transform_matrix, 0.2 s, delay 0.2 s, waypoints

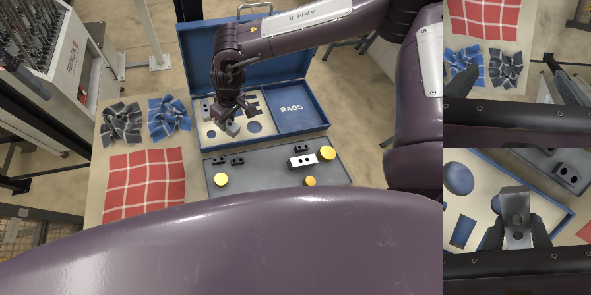R 466 -101 106, 0 0 -100, -60 80 0, 35. L 445 344 355, 0 0 -100, 0 100 0, 110. Base. Head -11 63. Camera 119 -11 634, 44 -9 -89, -20 -98 0
right matrix: -0.803 -0.596 -0.003 0.466 -0.596 0.803 0.001 -0.101 0.001 0.003 -1.000 0.106; gripper: 0.035
left matrix: -1.000 0.000 -0.002 0.445 0.000 1.000 -0.001 0.344 0.002 -0.001 -1.000 0.355; gripper: 0.110
base: 0.000 0.000 0.000
head: -0.199 1.101

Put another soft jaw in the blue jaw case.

right matrix: -0.880 -0.476 0.000 0.499 -0.476 0.880 -0.001 -0.101 0.000 0.000 -1.000 0.106; gripper: 0.025
left matrix: -1.000 0.000 -0.001 0.444 0.000 1.000 -0.001 0.344 0.001 -0.001 -1.000 0.355
head: -0.198 1.099
